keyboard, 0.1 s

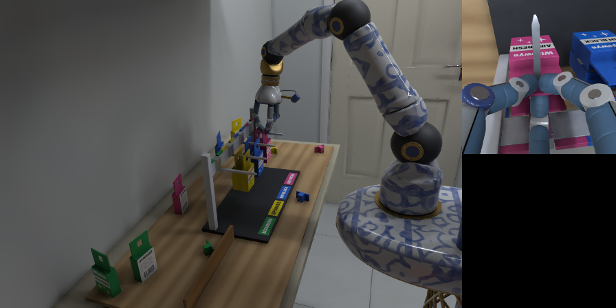R 86 463 1183, -13 99 -7, -79 -14 -59, 5, tips 0 -9 147, 8 4 147, -10 7 147. Base. Camera 673, -3 42 91, 100 7 0

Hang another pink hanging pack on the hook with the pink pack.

> z8 thumb 0 -4 0 index 3 1 0 middle -2 1 0
